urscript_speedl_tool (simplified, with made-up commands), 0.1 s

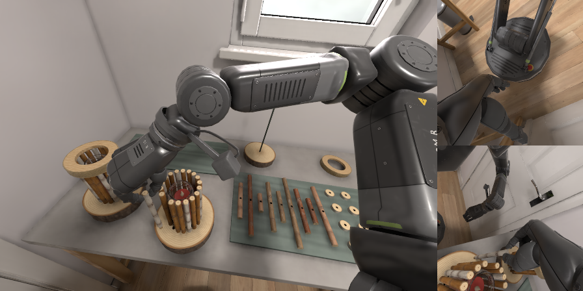R -124 277 166, -15 98 15, -81 -3 -58, 1, tips 14 35 124, 16 57 125, 7 45 63, -10 43 56, -22 42 51. L -298 634 -63, -48 88 -4, -88 -48 2, 96, tips 15 12 123, 21 -106 124, 4 -106 125, -13 -107 122, -28 -104 102. Base. Head -24 32. Camera 1273, 4 65 76, 100 -7 0

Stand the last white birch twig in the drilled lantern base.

right: speedl(in_tool([0.092, -0.046, 0.004, -0.10, -0.02, -0.40]), a=5)
right: rq_move(255)
right: set_thumb([0.000, 0.000, 0.000])
right: set_index([0.000, 0.000, 0.000])
right: set_middle([0.000, 0.000, 0.000])
right: set_ring([0.000, 0.000, 0.000])
right: set_little([0.000, 0.000, 0.000])
left: speedl(in_tool([0.001, -0.003, -0.005, 0.00, 0.00, 0.00]), a=5)
left: rq_move(0)
left: set_thumb([0.000, 0.000, 0.000])
left: set_index([0.000, 0.000, 0.000])
left: set_middle([0.000, 0.000, 0.000])
left: set_ring([0.000, 0.000, 0.000])
left: set_little([0.000, 0.000, 0.000])
set_base([0.000, 0.000, 0.00])
set_head([0.00, 0.00])
